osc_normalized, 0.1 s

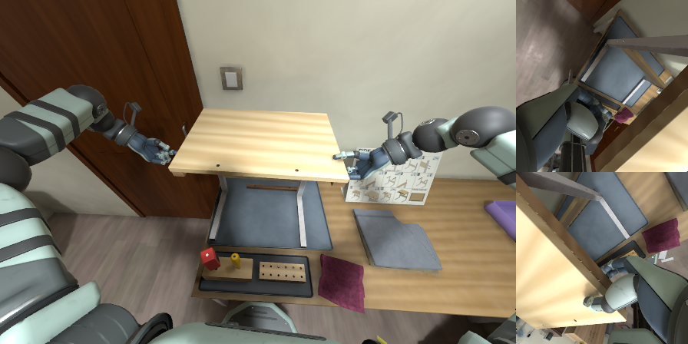R 481 -170 487, 0 99 -11, 0 -11 -99, 38, tips 13 13 105, 20 63 105, 5 64 105, -8 34 56. L 515 312 456, 0 -99 -15, -3 -15 99, 0, tips 17 -37 68, 15 -38 104, 5 -37 62, -8 -34 55. Base. Head 6 48. Camera 134 8 822, 67 6 -74, 10 -100 0

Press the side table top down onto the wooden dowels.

[0.000, 0.000, 0.000, 0.000, 0.000, 0.000, 0.48, 0.006, 0.061, -0.015, -0.002, -0.030, -0.005, 0.001, -0.029, -0.008, 0.000, 0.000, -0.006, 0.000, 0.000, 0.000, 0.000, 0.000, 0.000, 1.00, 0.000, 0.000, 0.000, 0.000, 0.000, 0.000, 0.000, 0.000, 0.000, 0.000, 0.000, 0.000, 0.000, 0.000, 0.000, 0.000, 0.000]
